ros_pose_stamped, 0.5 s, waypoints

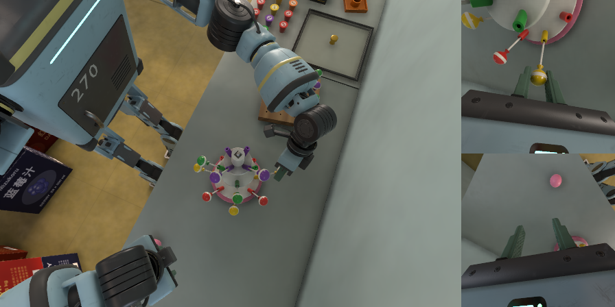R 410 -344 1008, -1 0 -100, -82 57 0, 50. L 597 -22 920, -8 -37 -93, 24 89 -38, 25. Base. Camera 532 -232 1609, -13 29 -95, 93 37 -1
right_pose: {position: {x: 0.4095, y: -0.3439, z: 1.0075}, orientation: {x: 0.465, y: -0.885, z: 0.000, w: 0.004}}
right_gripper: {position: 0.0504}
left_pose: {position: {x: 0.5968, y: -0.0221, z: 0.9197}, orientation: {x: -0.126, y: -0.973, z: 0.193, w: 0.014}}
left_gripper: {position: 0.0252}
base: {forward: 0.0000, left: 0.0000, turn_left: 0.000}

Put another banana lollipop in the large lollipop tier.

right_pose: {position: {x: 0.4092, y: -0.3440, z: 1.0081}, orientation: {x: 0.462, y: -0.887, z: -0.003, w: 0.005}}
left_pose: {position: {x: 0.5846, y: -0.0185, z: 0.9057}, orientation: {x: -0.099, y: -0.976, z: 0.194, w: 0.008}}
left_gripper: {position: 0.0203}
base: {forward: -0.0004, left: -0.0002, turn_left: 0.000}
